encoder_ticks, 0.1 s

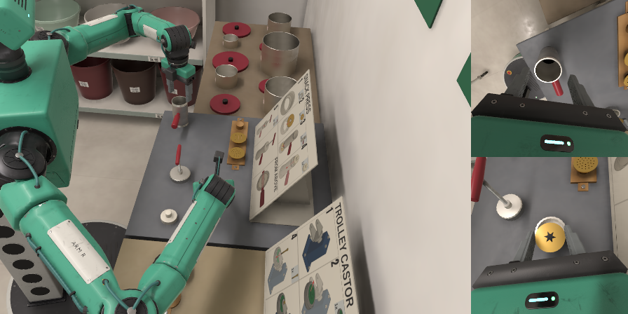R joints 70 57 -81 115 -77 50 -39, 514 -125 49, 3 70 -72, 100 -5 -1, 52. L joints 73 54 -63 126 -91 107 112, 457 238 132, 0 1 -100, 68 -73 -1, 70. Torso joints 584. Camera 404 -907 979, 16 69 -71, 98 -18 4
2839,2692,1124,3361,1167,2617,1603,52,2875,2662,1333,3481,1015,3263,3326,70,584

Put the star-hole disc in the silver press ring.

2838,2690,1123,3361,1164,2615,1605,49,2875,2664,1327,3482,1013,3256,3325,70,584
